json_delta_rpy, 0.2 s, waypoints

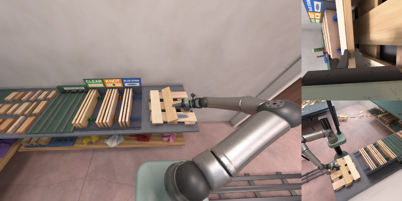R 518 -58 96, 25 84 -48, 1 -50 -86, 15. Base. Camera 12 147 738, 67 -2 -74, -3 -100 0

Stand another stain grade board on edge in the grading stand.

{"arm": {"position": {"x": -0.7, "y": 12.4, "z": 20.2}, "rotation": {"roll": -8.3, "pitch": -1.0, "yaw": 0.5}, "grip": 0.00}, "base": {"forward": 0.0, "left": 0.2, "turn_left": 0.0}}
